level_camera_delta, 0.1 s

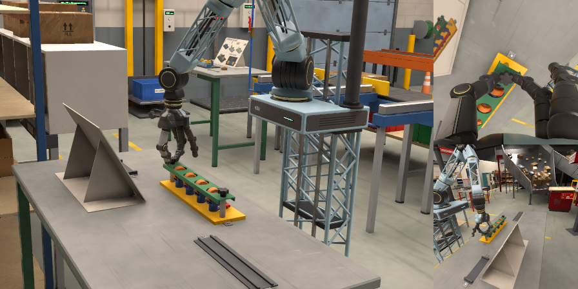R -140 539 1825, -1 100 0, 56 1 83, 24, tips 0 -24 175, 30 95 177, 0 23 178, -30 95 176. Base. Camera 645, 1 26 97, 100 -3 0

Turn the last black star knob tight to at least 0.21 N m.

R499498499500496500501t500499500i500500500m500500500r500503499 B500500500
